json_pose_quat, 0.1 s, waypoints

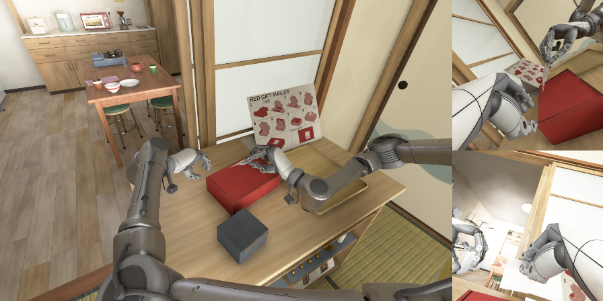R 636 65 184, 82 34 -46, 52 -11 85, 0, tips 17 44 133, 26 54 136, 7 59 133, -11 46 60. L 718 217 138, 12 -45 -88, -24 85 -47, 24, tips 15 -31 134, 26 -71 136, 7 -70 135, -11 -43 71. Base. Camera 195 460 667, 67 -44 -60, -54 -84 1
{"right": {"position": [0.636, 0.065, 0.184], "rotation": [0.219, 0.577, 0.631, 0.470], "gripper": 0.000, "thumb": [0.017, 0.044, 0.133], "index": [0.026, 0.054, 0.136], "middle": [0.007, 0.059, 0.133], "ring": [-0.011, 0.046, 0.060]}, "left": {"position": [0.718, 0.217, 0.138], "rotation": [0.032, -0.131, 0.961, -0.241], "gripper": 0.024, "thumb": [0.015, -0.031, 0.134], "index": [0.026, -0.071, 0.136], "middle": [0.007, -0.070, 0.135], "ring": [-0.011, -0.043, 0.071]}, "base": [0.000, 0.000, 0.000]}

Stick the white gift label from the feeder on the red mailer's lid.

{"right": {"position": [0.654, 0.053, 0.184], "rotation": [0.222, 0.578, 0.623, 0.479], "thumb": [0.014, 0.054, 0.130], "index": [0.024, 0.047, 0.133], "middle": [0.006, 0.055, 0.131], "ring": [-0.011, 0.045, 0.061]}, "left": {"position": [0.718, 0.216, 0.137], "rotation": [0.030, -0.135, 0.961, -0.240], "gripper": 0.023, "thumb": [0.016, -0.031, 0.134]}}
